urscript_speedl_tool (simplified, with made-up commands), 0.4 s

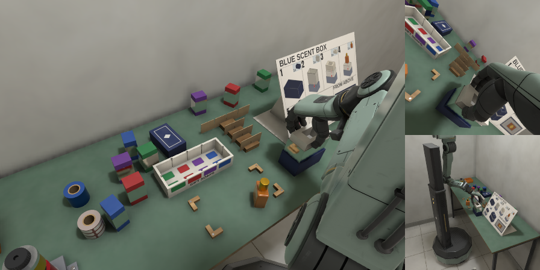R 303 496 515, 16 98 13, -57 -1 82, 53, tips 19 18 149, 28 91 150, 5 90 150, -16 88 146. Base. Camera 631, 1 70 72, 100 -2 0

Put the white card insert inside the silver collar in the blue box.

speedl(in_tool([0.004, -0.002, 0.017, 0.00, 0.00, 0.00]), a=5)
rq_move(170)
set_thumb([0.004, 0.000, 0.000])
set_index([0.000, 0.000, 0.000])
set_middle([0.000, 0.003, 0.000])
set_ring([0.000, 0.000, 0.000])
set_base([0.000, 0.000, 0.000])
